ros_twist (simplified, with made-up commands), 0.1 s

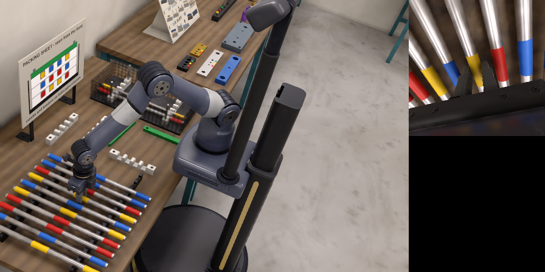R 391 428 837, 0 1 -100, 0 -100 -1, 19. Base. Camera -166 1386 2137, 14 -76 -64, -91 -35 21

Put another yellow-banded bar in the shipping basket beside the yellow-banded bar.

twist: {linear: {x: 0.002, y: 0.003, z: 0.069}, angular: {x: 0.00, y: 0.00, z: 0.00}}
gripper: {position: 0.000}
cmd_vel: {linear: {x: 0.000, y: 0.000}, angular: {z: 0.00}}
